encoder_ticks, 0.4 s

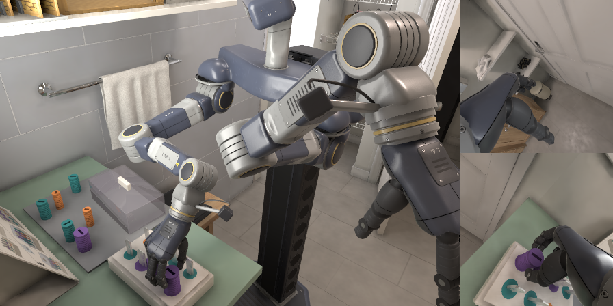R joints -6 76 -79 82 38 -86 71, 486 142 105, 3 0 -100, 97 24 3, 42, tips 15 18 125, 24 75 126, 6 75 125, -10 41 64, -22 39 59. L joints 9 113 46 62 -90 -101 -4, 420 547 455, -1 0 -100, -26 -97 0, 96, tips 15 12 123, 21 -106 124, 4 -106 125, -13 -107 122, -28 -104 102. Torso joints 577. Base. Camera 725 605 736, -57 -64 -51, -76 65 3
1975,2914,1144,2985,2478,1066,2856,42,15,18,125,24,75,126,6,75,125,-10,41,64,-22,39,59,2147,3330,2572,2748,1029,895,1998,96,15,12,123,21,-106,124,4,-106,125,-13,-107,122,-28,-104,102,577,0,0,2048

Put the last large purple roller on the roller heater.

2027,2960,1193,3020,2536,1024,2810,45,15,16,125,24,77,126,6,77,125,-10,40,66,-21,39,59,2146,3331,2571,2747,1028,894,1999,96,15,12,123,21,-106,124,4,-106,125,-13,-107,122,-28,-104,102,576,0,0,2048
